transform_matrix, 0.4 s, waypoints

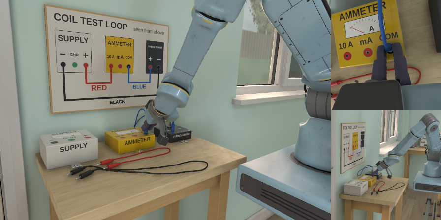R 459 318 70, 72 1 -69, 0 -100 -2, 11. Camera -141 685 264, 79 -58 -19, -59 -81 4
matrix: 0.694 -0.001 0.720 0.459 -0.013 -1.000 0.011 0.318 0.720 -0.017 -0.694 0.070; gripper: 0.011

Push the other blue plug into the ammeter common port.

matrix: 0.701 -0.001 0.713 0.459 -0.011 -1.000 0.009 0.318 0.713 -0.014 -0.701 0.062; gripper: 0.000
